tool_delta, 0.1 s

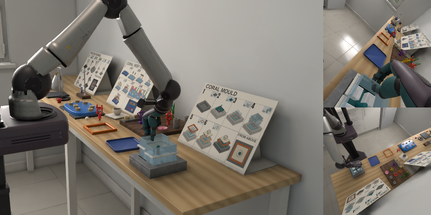R -30 467 1333, 4 100 3, -54 0 84, 0, tips 15 39 124, 24 53 125, 6 53 126, -10 43 56, -22 42 51. Base. Camera 573, 1 25 97, 100 -3 0

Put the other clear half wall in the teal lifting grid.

R500499507500500500500t501517493i498491496m499491496r500500500l501499501 B500500500
